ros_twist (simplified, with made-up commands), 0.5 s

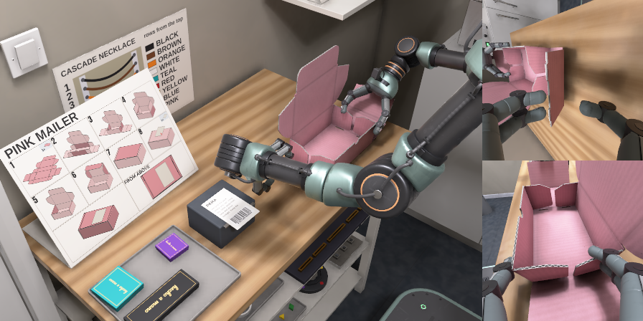R 486 -109 64, 14 77 -62, 99 -14 5, 105, tips 0 -71 145, 12 43 146, -12 59 145. L 496 242 93, 5 -71 -70, 5 70 -71, 40, tips 0 29 130, 12 -27 131, -12 -28 131. Base. Camera -62 987 927, 51 -56 -65, -75 -66 -1

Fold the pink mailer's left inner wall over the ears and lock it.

right_twist: {linear: {x: 0.000, y: 0.000, z: 0.000}, angular: {x: 0.00, y: 0.00, z: 0.00}}
right_gripper: {position: 0.090}
right_thumb: {thumb_x: 0.000, thumb_y: 0.000, thumb_z: 0.000}
right_index: {index_x: 0.000, index_y: 0.000, index_z: 0.000}
right_middle: {middle_x: 0.000, middle_y: 0.000, middle_z: 0.000}
left_twist: {linear: {x: 0.003, y: 0.000, z: -0.003}, angular: {x: 0.00, y: 0.00, z: 0.00}}
left_gripper: {position: 0.040}
left_thumb: {thumb_x: 0.000, thumb_y: 0.000, thumb_z: 0.000}
left_index: {index_x: 0.000, index_y: 0.000, index_z: 0.000}
left_middle: {middle_x: 0.000, middle_y: 0.000, middle_z: 0.000}
cmd_vel: {linear: {x: 0.000, y: 0.000}, angular: {z: 0.000}}
